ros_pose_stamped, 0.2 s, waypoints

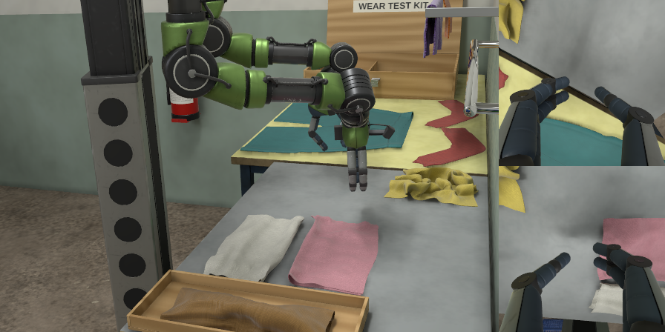R 411 -98 890, 5 -1 -100, -13 -99 0, 33, tips 0 -25 146, 12 24 147, -12 24 146. L 401 199 887, 21 0 -98, -98 0 -21, 36, tips 0 27 146, 12 -26 147, -12 -26 147. Base. Camera 168 -1402 1405, 0 94 -34, 100 -2 -5
right_pose: {position: {x: 0.4109, y: -0.0977, z: 0.8895}, orientation: {x: 0.997, y: -0.066, z: 0.024, w: 0.002}}
right_gripper: {position: 0.0326}
right_thumb: {thumb_x: 0.0000, thumb_y: -0.0255, thumb_z: 0.1457}
right_index: {index_x: 0.0115, index_y: 0.0242, index_z: 0.1469}
right_middle: {middle_x: -0.0115, middle_y: 0.0242, middle_z: 0.1463}
left_pose: {position: {x: 0.4007, y: 0.1986, z: 0.8871}, orientation: {x: -0.704, y: 0.703, z: -0.074, w: 0.073}}
left_gripper: {position: 0.0364}
left_thumb: {thumb_x: 0.0000, thumb_y: 0.0275, thumb_z: 0.1457}
left_index: {index_x: 0.0115, index_y: -0.0260, index_z: 0.1469}
left_middle: {middle_x: -0.0115, middle_y: -0.0260, middle_z: 0.1465}
base: {forward: 0.0000, left: 0.0000, turn_left: 0.000}

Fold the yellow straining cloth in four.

right_pose: {position: {x: 0.4527, y: -0.0516, z: 0.8879}, orientation: {x: 0.993, y: -0.119, z: 0.010, w: 0.000}}
right_gripper: {position: 0.0334}
right_thumb: {thumb_x: 0.0000, thumb_y: -0.0257, thumb_z: 0.1460}
right_index: {index_x: 0.0115, index_y: 0.0250, index_z: 0.1464}
right_middle: {middle_x: -0.0115, middle_y: 0.0250, middle_z: 0.1462}
left_pose: {position: {x: 0.4004, y: 0.1992, z: 0.8870}, orientation: {x: -0.704, y: 0.703, z: -0.074, w: 0.073}}
left_thumb: {thumb_x: 0.0000, thumb_y: 0.0274, thumb_z: 0.1458}
left_index: {index_x: 0.0115, index_y: -0.0259, index_z: 0.1470}
left_middle: {middle_x: -0.0115, middle_y: -0.0261, middle_z: 0.1472}
